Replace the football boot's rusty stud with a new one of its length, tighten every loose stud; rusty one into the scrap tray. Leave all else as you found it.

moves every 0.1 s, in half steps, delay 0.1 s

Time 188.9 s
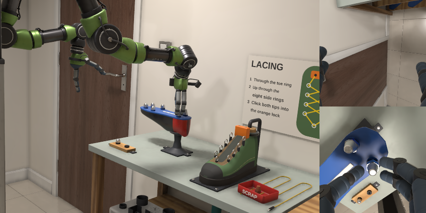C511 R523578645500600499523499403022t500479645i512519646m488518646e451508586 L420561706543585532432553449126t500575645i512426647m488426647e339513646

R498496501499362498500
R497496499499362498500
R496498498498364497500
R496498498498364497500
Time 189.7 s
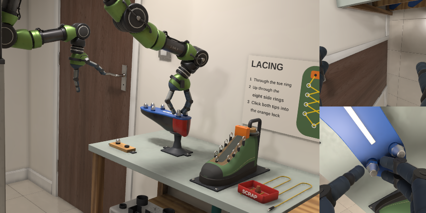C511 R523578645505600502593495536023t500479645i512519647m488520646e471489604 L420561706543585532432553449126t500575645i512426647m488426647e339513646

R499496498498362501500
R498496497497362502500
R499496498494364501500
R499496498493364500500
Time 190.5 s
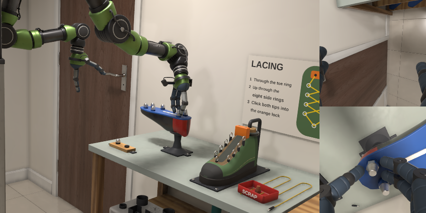C511 R524578646499600501453498588023t500479645i512519647m488520646e456499604 L420561706543585532432553449126t500575645i512426647m488426647e339513646

R499498498499364498500
R499500498502364499500
R499498498502368499500
R499500498502372499500
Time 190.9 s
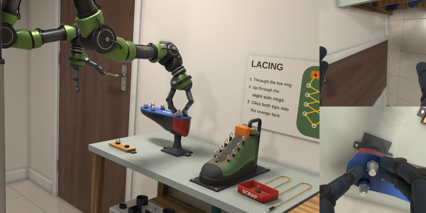C511 R524578646498600500403498523023t500479645i512519647m488520646e445508594 L420561706543585532432553449126t500575645i512426647m488426647e339513646

R500498500502406496500
R502498499502448496500
hold
hold
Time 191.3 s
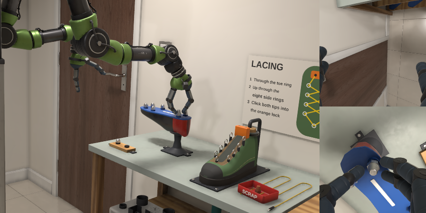C511 R524578646500600500404500471023t500479645i512519647m488520646e440512587 L420561706543585532432553449126t500575645i512426647m488426647e339513646

hold
hold
hold
hold
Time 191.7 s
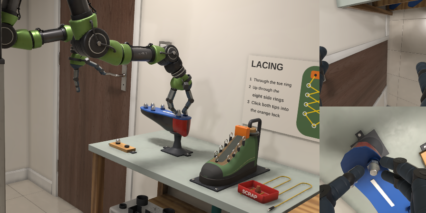C511 R524578646500600500404500471023t500479645i512519647m488520646e440512586 L420561706543585532432553449126t500575645i512426647m488426647e339513646

R495498496
hold
hold
R499500498
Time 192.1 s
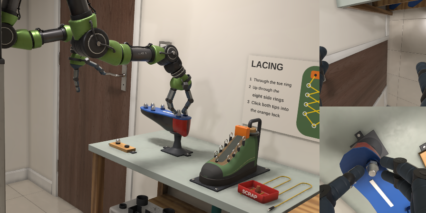C511 R524578645500600500404500471023t500479645i512519647m488520646e440512586 L420561706543585532432553449126t500575645i512426647m488426647e339513646

hold
hold
R500498500500502500500t500505500i500495500m500495500
R500498500500504500500
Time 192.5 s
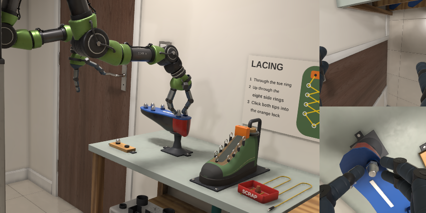C511 R524578645500600500404500471023t500479645i512519647m488519646e440512586 L420561706543585532432553449126t500575645i512426647m488426647e339513646

R500498500500506500500t500505500i500494500
R500500500500506500500t500505500i500494500m500495500
R500500500500514500500t500505500m500495500
R499500498500528500500t500501500i500499500m500499500
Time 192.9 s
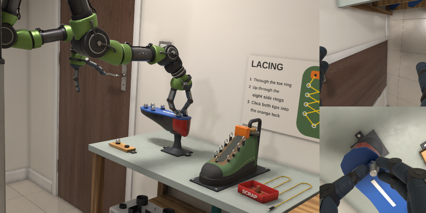C511 R524578646500600500403500475010t500486646i512513647m488513647e440512587 L420561706543585532432553449126t500575645i512426647m488426647e339513646

R499500498500550500500t500503498i500496498m500499499
R498500497500574500500t500504498i500495498m500498499
R499500498498600501500t500506498i500495498m500497499
R498500497498618501500
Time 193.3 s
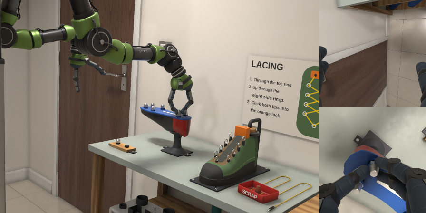C511 R524578645499600500400499508008t500486645i512511647m488512646e442511589 L420561706543585532432553449126t500575645i512426647m488426647e339513646

R498498497499630498500
R496498498499634498500
R496500498500634500500
R496500498501634502500
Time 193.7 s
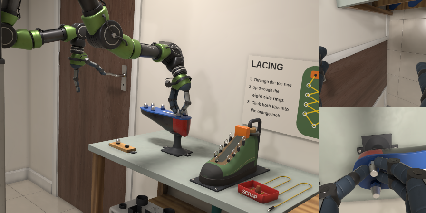C511 R524578645500600501436499577007t500487645i512511646m488511646e450505599 L420561706543585532432553449126t500575645i512426647m488426647e339513646

R498498497504634502500
R498498497506634501500
R496500498504634500500
R497500499504634500500
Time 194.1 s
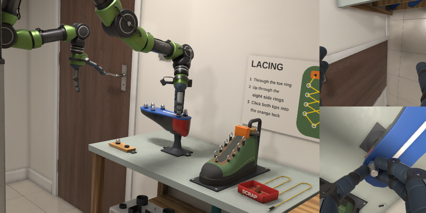C511 R524578645501600503514497599006t500487645i512511646m488511646e462494607 L420561706543585532432553449126t500575645i512426647m488426647e339513646

R497500499504634500500
R497500499503634501500
R498500501501634502500
R498500501501634502500
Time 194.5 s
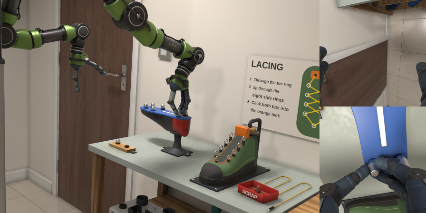C511 R523578645504600502582495557006t500488645i512511646m488511646e471487608 L420561706543585532432553449126t500575645i512426647m488426647e339513646

R500500500501636502500
R500500500502636503500
R500500500503636505500
R500500500505636504500
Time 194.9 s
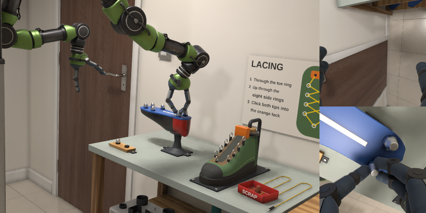C511 R523578646503600498597497478006t500487645i512510646m488511646e470491601 L420561706543585532432553449126t500575645i512426647m488426647e339513646

R500500500504636502500
R501500497506636501500t500505498m500497498
R499500498504636500500
R499500498503636498500
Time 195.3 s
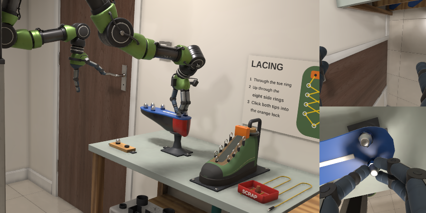C511 R524578646499600498549499413006t500487645i512510646m488510645e460502591 L420561706543585532432553449126t500575645i512426647m488426647e339513646

R499500498501636497500t500507497i500496499
R499500498502630496500
R499500498502612496500
R499500498502586496500t500508497i500495499m500497500
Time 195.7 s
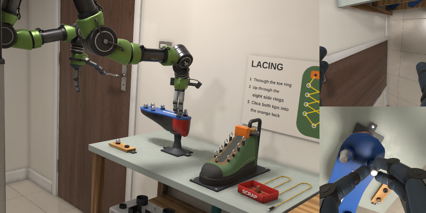C511 R524578646499600499471498404005t500487645i512510646m488510645e447510585 L420561706543585532432553449126t500575645i512426647m488426647e339513646

R500500500502552496500t500509496i500495498m500496499
hold
Rt500510496i500494498
hold
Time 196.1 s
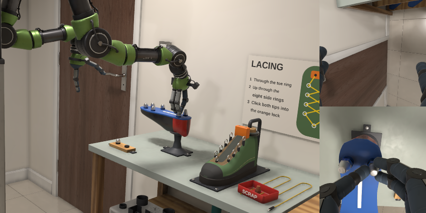C511 R524578646499600500443499418005t500488645i512510646m488510645e443512584 L420561706543585532432553449126t500575645i512426647m488426647e339513646

hold
R497500499502498499500t500505498i500497499m500498499
R496500498502494499500t500499500i500499500m500499500
R496500498502486499500t500498500i500501500m500501500
